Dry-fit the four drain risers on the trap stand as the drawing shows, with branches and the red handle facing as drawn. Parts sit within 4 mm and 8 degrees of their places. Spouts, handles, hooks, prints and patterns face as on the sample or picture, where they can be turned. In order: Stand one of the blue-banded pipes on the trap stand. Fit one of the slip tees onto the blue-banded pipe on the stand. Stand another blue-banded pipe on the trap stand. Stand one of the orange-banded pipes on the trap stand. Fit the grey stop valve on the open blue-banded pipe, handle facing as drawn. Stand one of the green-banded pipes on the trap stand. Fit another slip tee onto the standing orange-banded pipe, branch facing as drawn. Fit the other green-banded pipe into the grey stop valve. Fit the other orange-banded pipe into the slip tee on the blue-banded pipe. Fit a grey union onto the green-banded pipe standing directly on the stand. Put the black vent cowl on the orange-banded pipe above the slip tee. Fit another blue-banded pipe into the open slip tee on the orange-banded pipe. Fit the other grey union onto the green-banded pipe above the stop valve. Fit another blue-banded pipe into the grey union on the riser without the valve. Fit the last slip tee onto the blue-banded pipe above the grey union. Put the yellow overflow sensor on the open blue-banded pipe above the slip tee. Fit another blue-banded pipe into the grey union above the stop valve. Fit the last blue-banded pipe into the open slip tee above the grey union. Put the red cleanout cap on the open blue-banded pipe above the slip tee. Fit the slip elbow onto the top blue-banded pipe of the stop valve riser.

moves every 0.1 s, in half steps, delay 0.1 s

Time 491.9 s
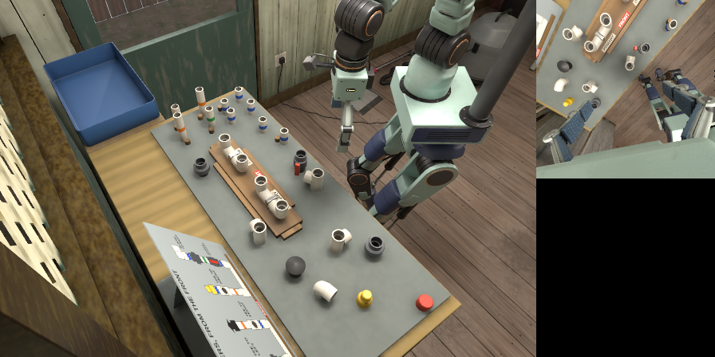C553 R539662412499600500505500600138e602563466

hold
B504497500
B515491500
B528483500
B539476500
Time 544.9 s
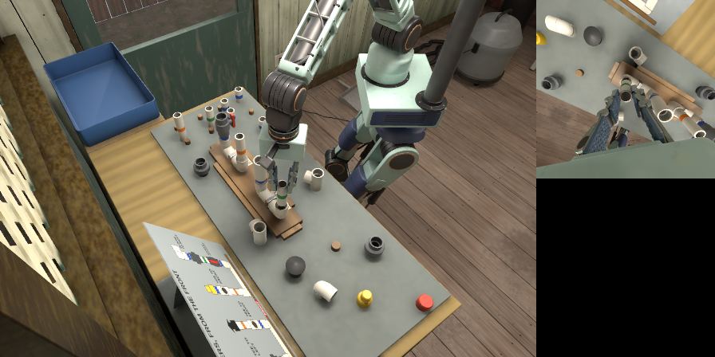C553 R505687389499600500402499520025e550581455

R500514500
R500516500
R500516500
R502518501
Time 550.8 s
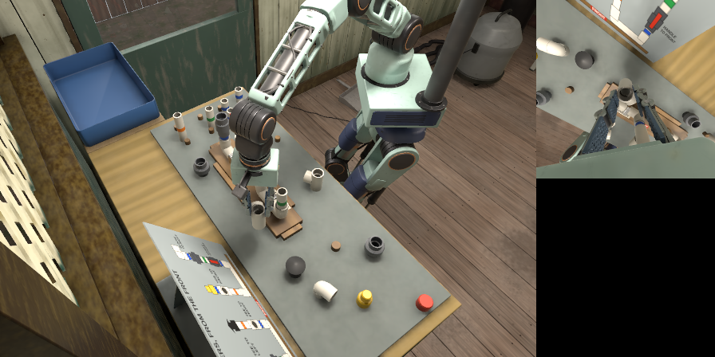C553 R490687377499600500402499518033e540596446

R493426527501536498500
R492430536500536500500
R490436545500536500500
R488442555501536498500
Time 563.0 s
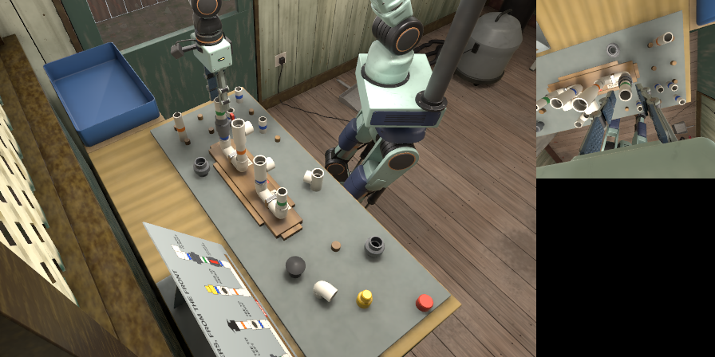C553 R465671453500600501446499584046e544576479

R500472500
R496446502
R473438513
R447450526
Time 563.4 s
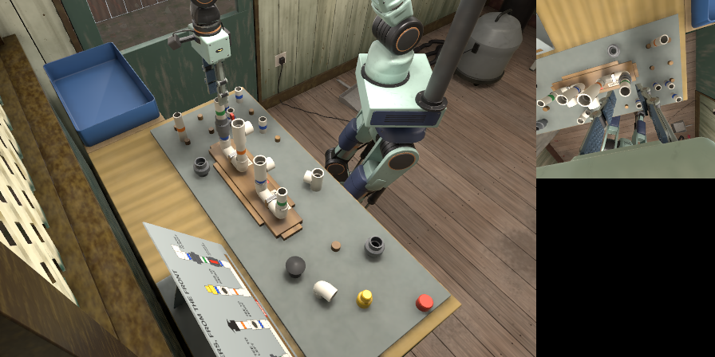C553 R463662454499600501446499584046e544575479

R424482537
R414512544
R414534544
R415544543
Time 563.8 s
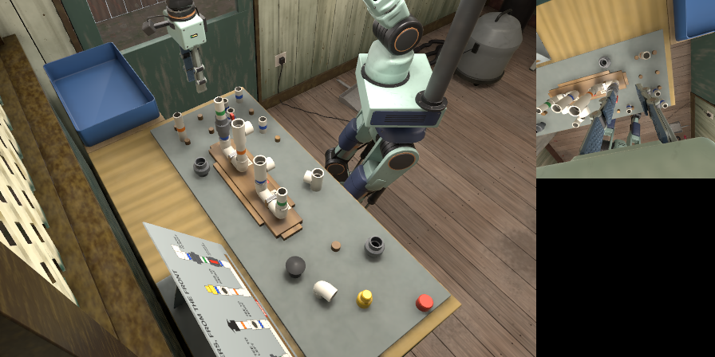C553 R445662462500600501446500584046e530586481

R422556537
R432566533
R446578528
R459586520
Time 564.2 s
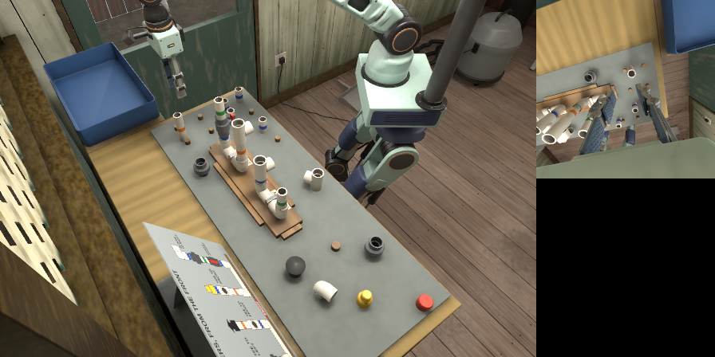C553 R432673469501600501446500584046e519598482

R475576511
R489558505
R499532502
hold
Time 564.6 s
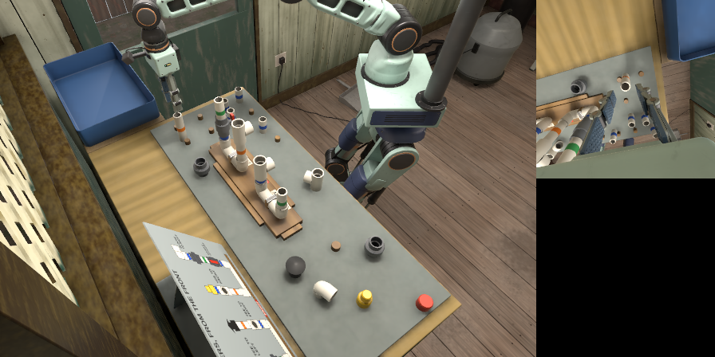C553 R427689472500600501446500584046e513607483

hold
hold
R500520497
R501542496500498500500
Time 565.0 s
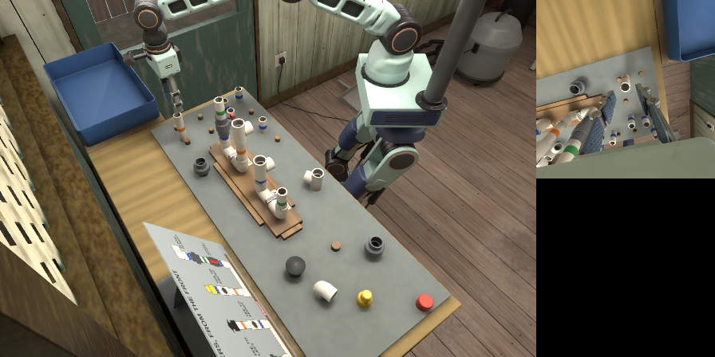C553 R427689471500600501446499584046e513606483

R500550497
R498542499e496512492
R502534501
R500524500
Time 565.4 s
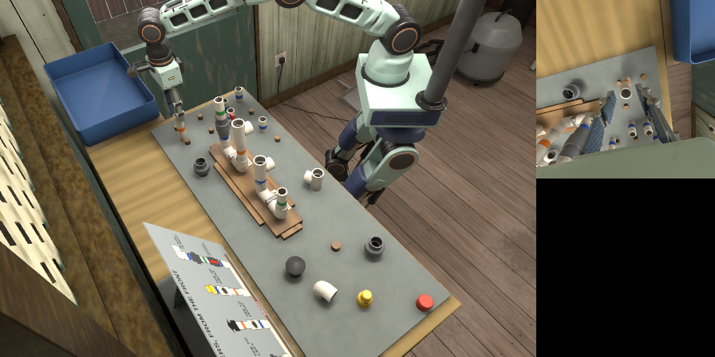C553 R427699471500600501445499584046e512610482

R499512502
hold
hold
R500500500499500502460
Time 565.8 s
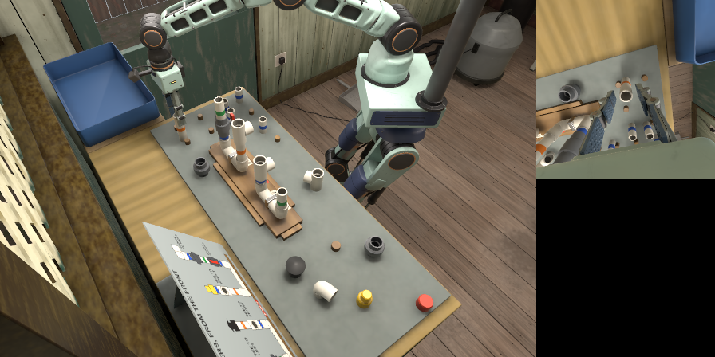C553 R427701471500600501445499584046e512610482

R500500500499500502460
R500498500500500500460
R500498500500500500465
hold
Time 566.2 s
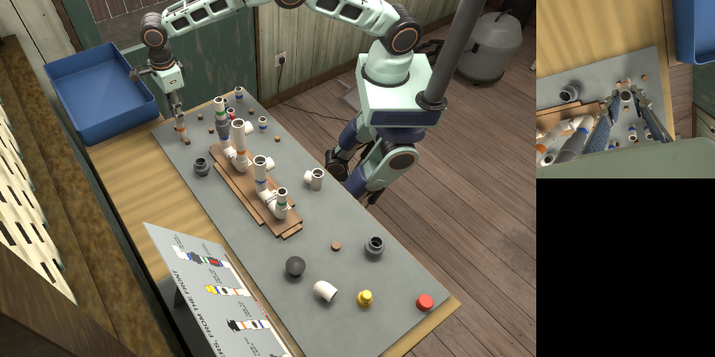C553 R427701471499600500445499584026e512609482

R500500500
hold
hold
hold
R502468497
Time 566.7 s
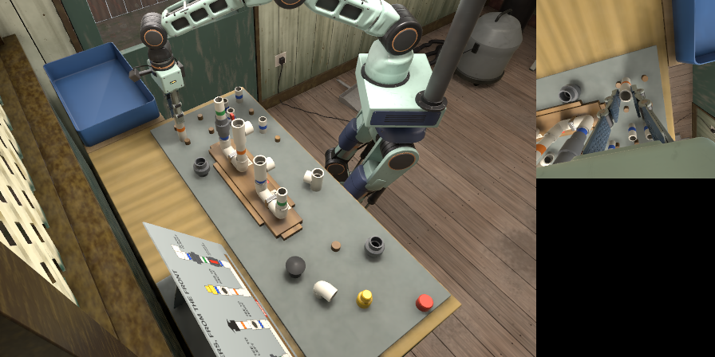C553 R427701471499600500445499584025e512609482

R505436489
R515424459
R527436428
R532444407
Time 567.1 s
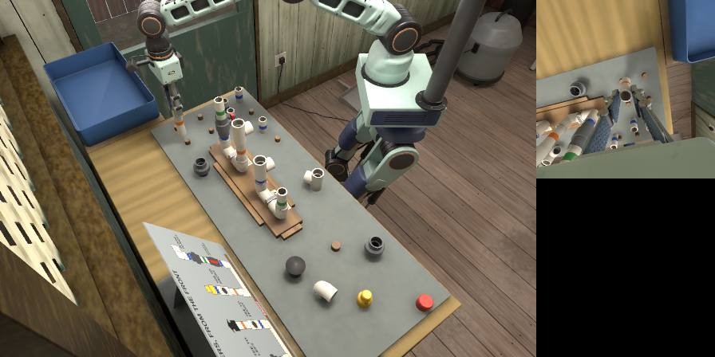C553 R429689465499600500445499584025e516603479

R536450402
R537454404
R540456403
R546454408
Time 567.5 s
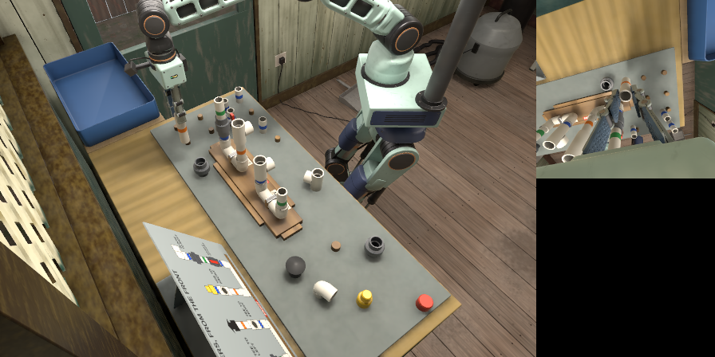C553 R437678444499600501445499584025e522599470

R556452412
R568454423
R575454433
R584454445
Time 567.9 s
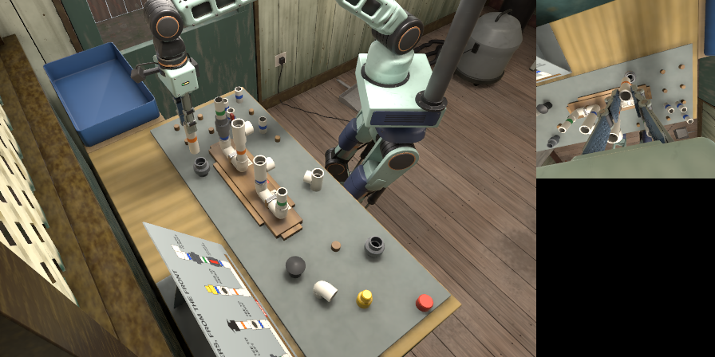C553 R450668426499600500445499584025e531591464

R593454453
R597454464
R599456468
R601460469
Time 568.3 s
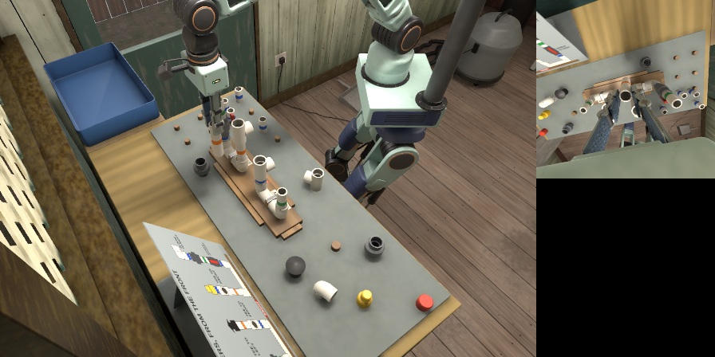C553 R467659418498600500445499584025e542582464

R599468472
R582486478
R559502483
R530508489
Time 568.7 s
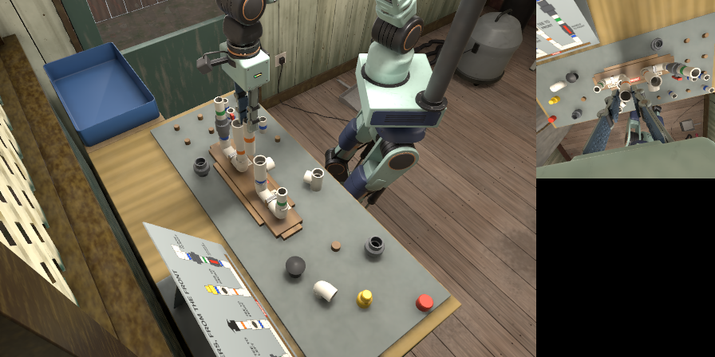C553 R488653412498600500445499584025e556573467

hold
R500500500
hold
R500502500
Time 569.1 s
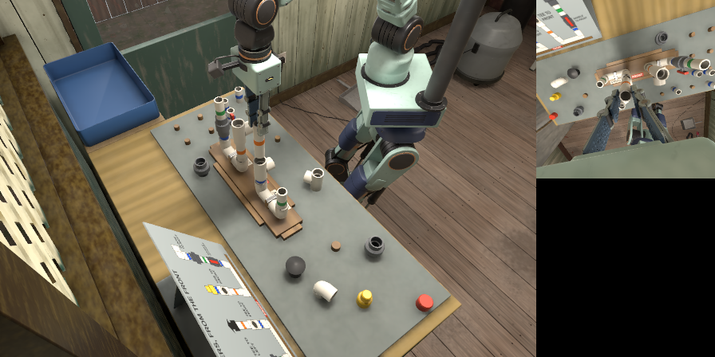C553 R492654410499600500445499584025e558572467

R499514502501500498500
R499526502
R499526502
R500518500
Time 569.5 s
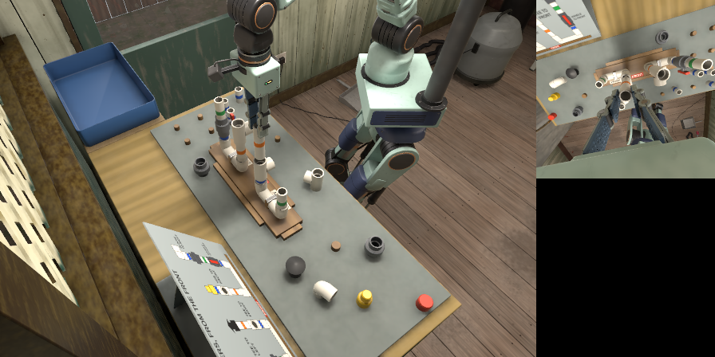C553 R491657410500600501445499584025e557573466

R500514500
R500514500
R500516500
R500520500
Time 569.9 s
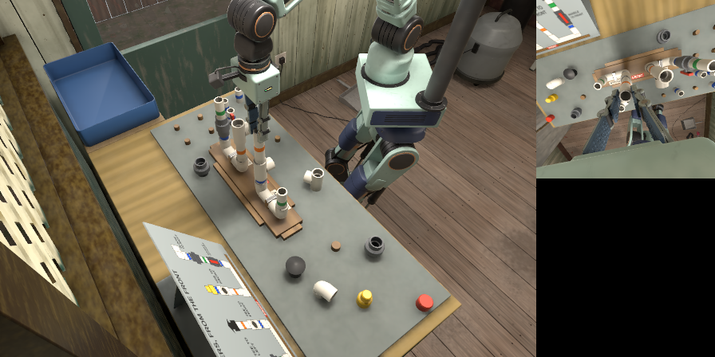C553 R491660410500600500445500584025e556573466

R500524500
R500526503
R500532503
R502536501
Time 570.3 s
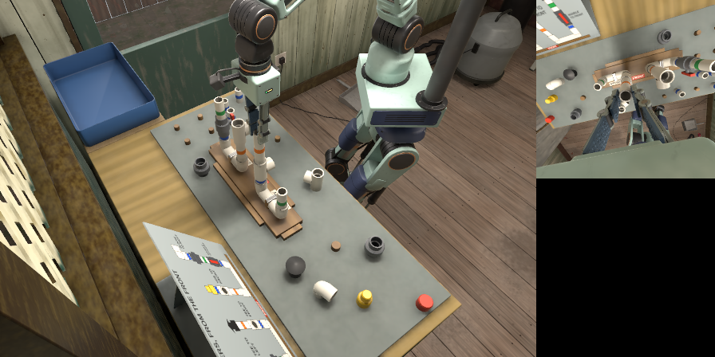C553 R492662411499600499445500584025e556573466

R500536500
R500534500
R502530501
hold
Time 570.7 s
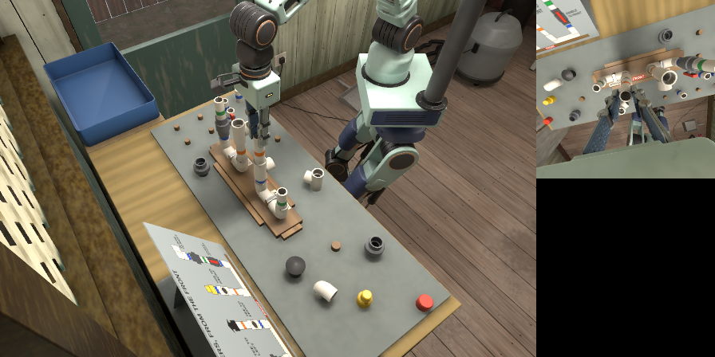C553 R491664410499600500445500584025e556573466

hold
hold
R502514501
R502504501502502497520
R500500500
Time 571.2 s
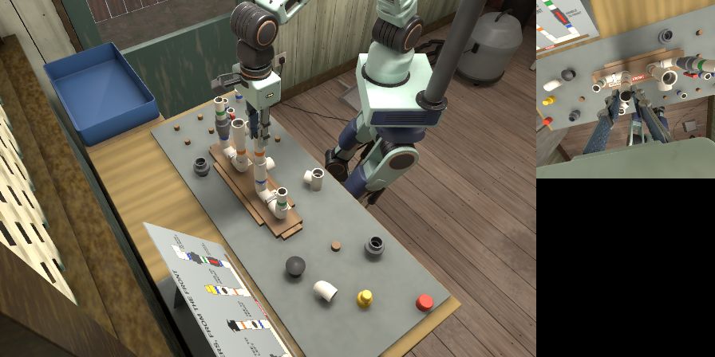C553 R492664411499600500445500584025e556573466

hold
R500498500500500500500
hold
R500500500
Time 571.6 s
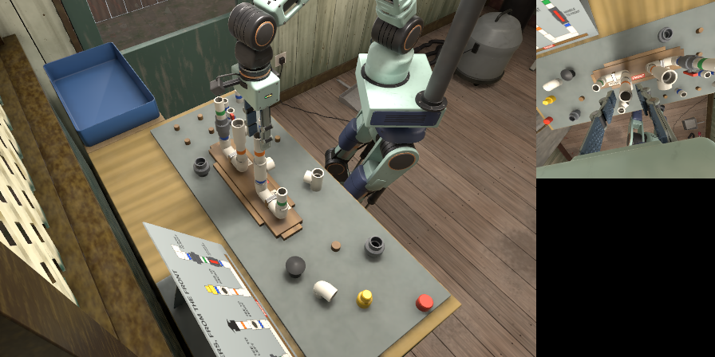C553 R492664411500600500446500584045e556573466

R500496500500500500512
R500468500
R505440496
R531436481
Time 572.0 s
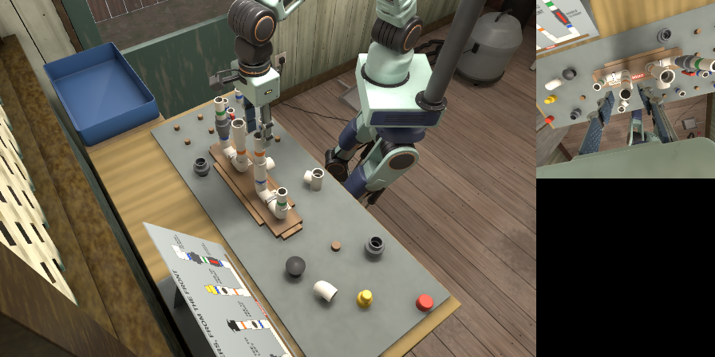C553 R492658410500600500446500584057e557572467

R561454463
R578492450
R586528446e533494484
R584552447
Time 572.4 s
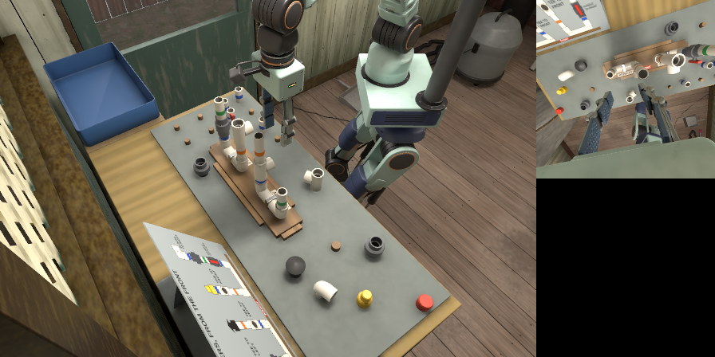C553 R507655401500600500446499584057e564570465

R584558447
R581560449
R578564450
R575566450
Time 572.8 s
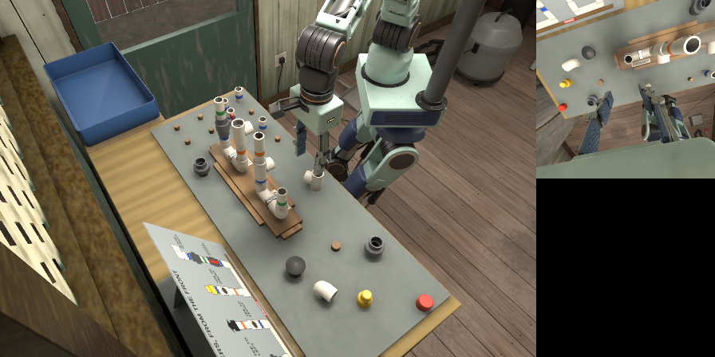C553 R522666391500600501446499584057e567571462

R577568452
R577566452
R577566452
R577566452
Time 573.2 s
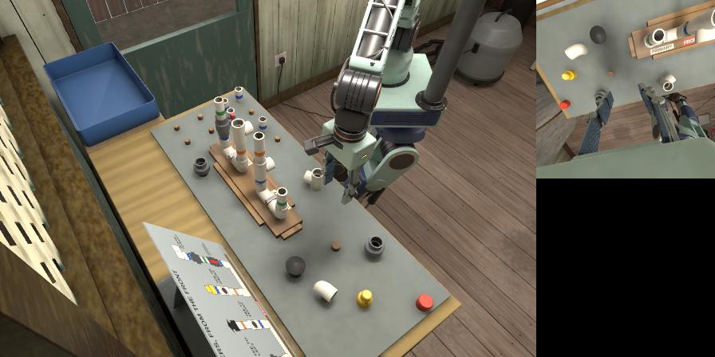C553 R541683379500600501446499584057e570575452

R577568452
R577566452
R575564453
R564554459
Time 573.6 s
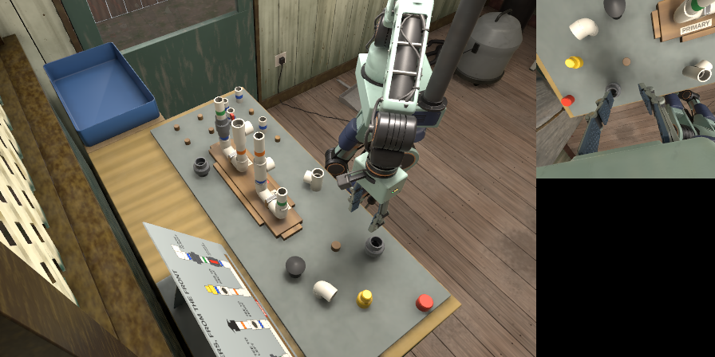C553 R556695369500600501446499584057e572580443

R547540469
R523522485
R508508496
hold
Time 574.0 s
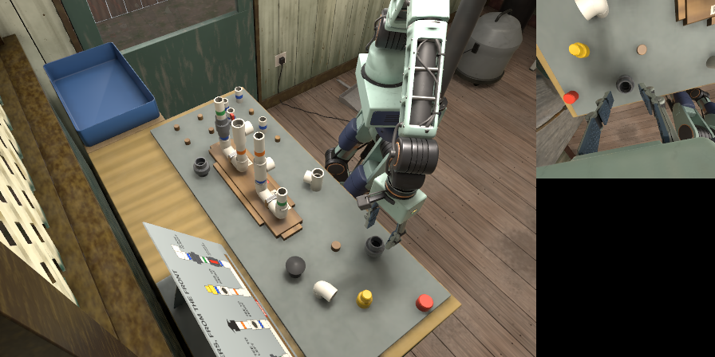C553 R564703364500600500446500584057e575585436

hold
R500520500
R500540500497498500500
R500546500
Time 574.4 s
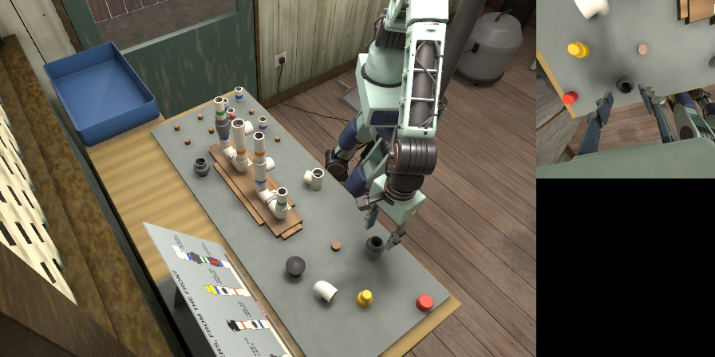C553 R564707364500600499445500584057e575586435

R500540500500500500500
R500530500
R500522500
R500510500
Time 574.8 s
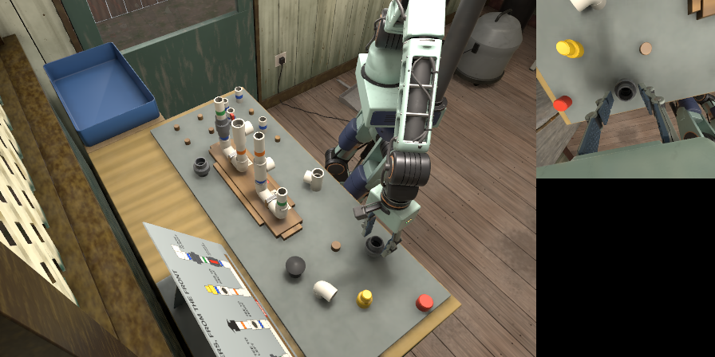C553 R564714364500600500445500584057e574589432

hold
hold
R500500500500500500460
R500500500500500500460
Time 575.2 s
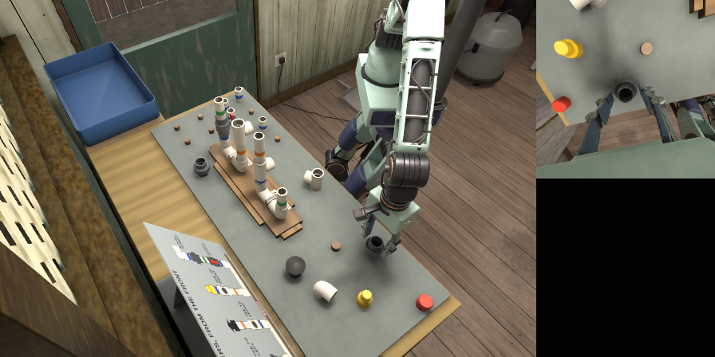C553 R564714364500600499445500584057e574590432

R500500500500500500460
R500500500500500500460
R500500500500500500490
R500500500500500500490
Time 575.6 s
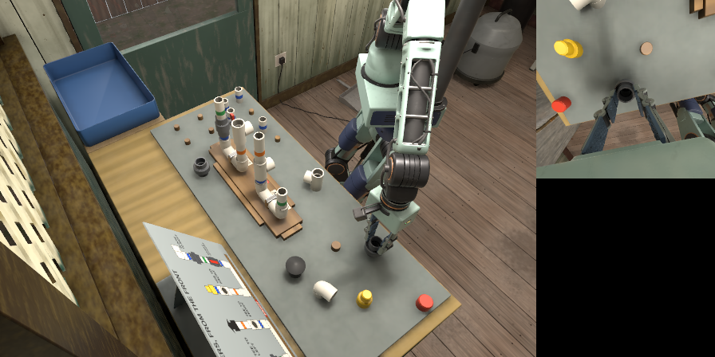C553 R564714364500600499445500584034e574590432

R500500500500500500490
hold
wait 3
R500470500
R496440502
